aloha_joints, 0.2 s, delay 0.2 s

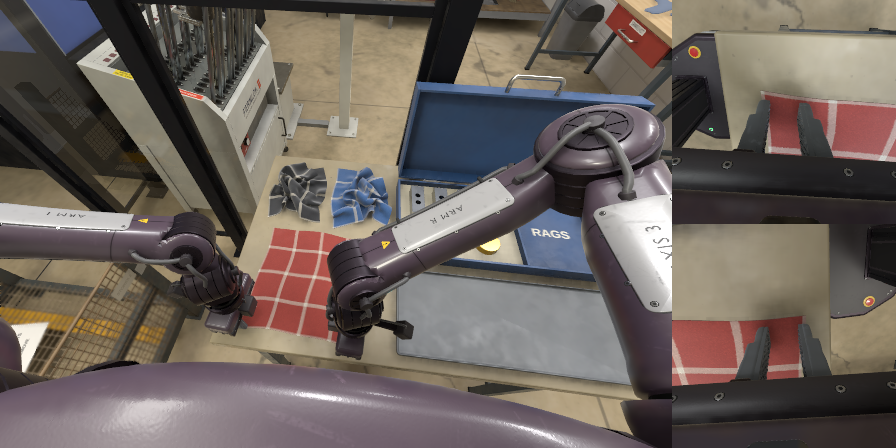R joints 91 4 -122 117 -60 -13 112, 267 -5 18, 0 0 -100, -100 6 0, 27. L joints 86 63 -124 131 -62 -25 58, 279 233 18, 0 0 -100, 100 -6 0, 26. Torso joints 768. Base. Head 7 56. Camera 126 11 648, 56 7 -83, 12 -99 0
[1.508, 1.106, -2.157, 2.288, -1.074, -0.433, 1.019, 0.24, 1.588, 0.075, -2.133, 2.037, -1.054, -0.225, 1.956, 0.24, 0.768, 0.000, 0.000, 0.000, 0.121, 0.969]

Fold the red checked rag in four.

[1.502, 1.102, -2.158, 2.282, -1.068, -0.437, 1.016, 0.24, 1.584, 0.075, -2.137, 2.033, -1.051, -0.229, 1.952, 0.24, 0.768, 0.000, 0.000, 0.001, 0.120, 0.969]
